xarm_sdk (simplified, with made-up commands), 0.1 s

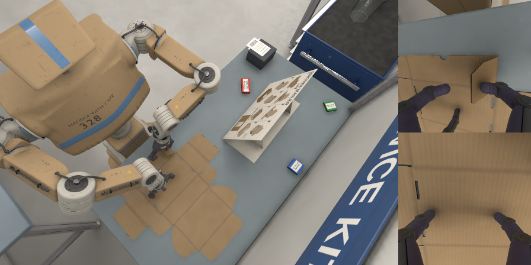R 384 -54 17, 0 1 -100, 2 100 1, 103, tips 0 -60 146, 0 59 147. L 278 45 51, -1 -27 -96, 1 96 -27, 45, tips 0 32 130, 0 -30 130. Base. Camera 601 -29 1049, -25 26 -93, 73 68 -1
right.set_servo_cartesian([384.4, -53.7, 17.4, 179.6, 0.0, 178.7])
right.set_gripper_position(691)
right.move_thumb(0.0, -59.7, 146.0)
right.move_index(0.0, 59.4, 146.7)
left.set_servo_cartesian([277.7, 44.5, 51.3, -164.4, -0.2, 179.1])
left.set_gripper_position(303)
left.move_thumb(0.0, 31.6, 130.1)
left.move_index(0.0, -30.0, 130.4)
base.move(0.0, 0.0, 0.0)

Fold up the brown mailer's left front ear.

right.set_servo_cartesian([383.4, -54.5, 6.5, 179.9, -0.2, 178.7])
right.set_gripper_position(712)
right.move_thumb(0.0, -58.8, 147.1)
right.move_index(0.0, 62.9, 147.2)
left.set_servo_cartesian([276.9, 19.8, 31.4, -164.1, -0.1, 179.0])
left.set_gripper_position(300)
left.move_thumb(0.0, 30.6, 129.6)
left.move_index(0.0, -29.9, 130.1)
base.move(0.1, -0.1, 0.0)
